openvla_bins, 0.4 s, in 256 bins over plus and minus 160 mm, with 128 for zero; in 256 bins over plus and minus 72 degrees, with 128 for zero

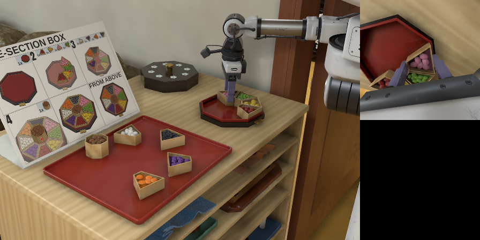R 159 -84 1459, -2 89 46, -3 -46 89, 57. Base. Camera 630, 1 -89 -46

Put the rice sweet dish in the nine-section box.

128 128 128 128 128 128 167 128 128 128
